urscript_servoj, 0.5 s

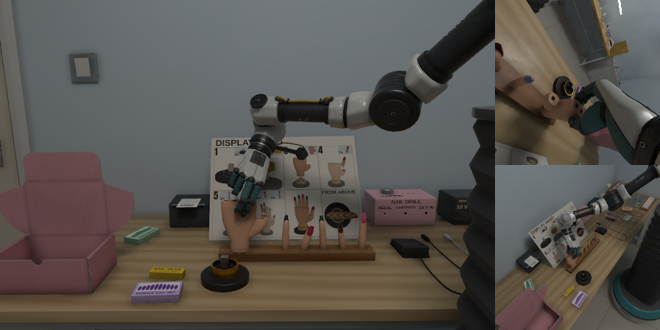R joints 31 34 55 73 -87 -125, 508 -413 127, 44 5 -90, -12 99 0, 23, tips 15 27 124, 24 65 126, 7 65 125, -10 40 60, -21 40 54. Torso joints 459. Base. Camera 362 423 387, 15 -97 -18, -99 -15 -2
servoj([0.5475, 0.5983, 0.9607, 1.2691, -1.5266, -2.1817])
rq_move(194)
set_thumb([0.015, 0.027, 0.124])
set_index([0.024, 0.065, 0.126])
set_middle([0.007, 0.065, 0.125])
set_ring([-0.010, 0.040, 0.060])
set_little([-0.021, 0.040, 0.054])
set_torso([0.459])
set_base([0.000, 0.000, 0.0000])

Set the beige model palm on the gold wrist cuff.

servoj([0.5302, 0.6139, 1.0226, 1.2846, -1.5399, -2.1372])
rq_move(233)
set_thumb([0.017, 0.048, 0.117])
set_index([0.022, 0.052, 0.122])
set_middle([0.006, 0.056, 0.121])
set_ring([-0.010, 0.042, 0.056])
set_little([-0.022, 0.042, 0.051])
